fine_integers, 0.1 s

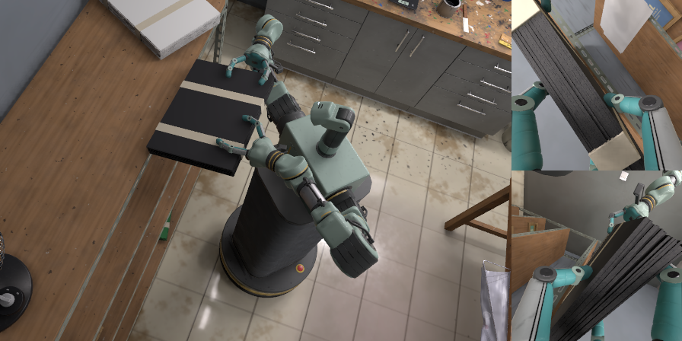R 165 -309 1255, 70 70 -14, 21 -1 98, 85, tips 0 -15 138, 54 44 145, -56 36 146. L 292 -129 1276, 31 -86 -41, -16 38 -91, 84, tips 0 19 140, 54 -38 146, -56 -33 146. Camera 685 404 2428, -31 -32 -89, -88 45 15
16477,-30899,125499,9619,18732,17364,8457,0,-1502,13840,5351,4356,14507,-5643,3582,14567,29243,-12897,127570,-4554,24525,-15953,8440,0,1948,14046,5396,-3819,14568,-5592,-3316,14610

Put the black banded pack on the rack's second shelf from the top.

15162,-31175,120489,10403,19488,18187,7001,0,452,12372,5305,2661,14730,-5412,2984,14576,26968,-12360,122942,-5870,25408,-14617,6954,0,192,12925,5472,-2652,14653,-5316,-2827,14642
